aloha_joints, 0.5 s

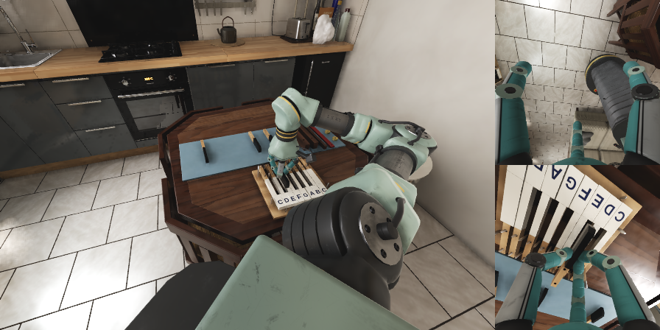R joints 123 110 -115 127 -141 127 102, 235 -516 830, 0 -2 -100, 63 78 -2, 6, tips 0 -17 147, 6 6 145, -7 6 145. L joints 122 24 -99 78 -106 124 -80, 524 136 1081, 0 0 -100, 0 -100 0, 142, tips 0 82 147, 71 -41 147, -71 -41 147. Torso joints 255. Base. Head -56 43. Camera 70 -71 1296, 41 -61 -68, -83 -56 0
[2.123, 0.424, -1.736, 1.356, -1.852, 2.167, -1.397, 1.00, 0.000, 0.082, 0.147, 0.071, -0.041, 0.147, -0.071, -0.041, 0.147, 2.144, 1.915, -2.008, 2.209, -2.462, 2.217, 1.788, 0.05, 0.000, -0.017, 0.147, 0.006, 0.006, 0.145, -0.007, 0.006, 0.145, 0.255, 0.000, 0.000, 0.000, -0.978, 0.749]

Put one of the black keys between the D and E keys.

[2.123, 0.424, -1.736, 1.356, -1.852, 2.167, -1.397, 1.00, 0.000, 0.082, 0.147, 0.071, -0.041, 0.147, -0.071, -0.041, 0.147, 2.142, 1.919, -2.035, 2.226, -2.479, 2.191, 1.817, 0.00, 0.000, -0.006, 0.142, -0.003, -0.002, 0.139, 0.001, -0.001, 0.140, 0.255, 0.000, 0.000, 0.000, -0.977, 0.749]
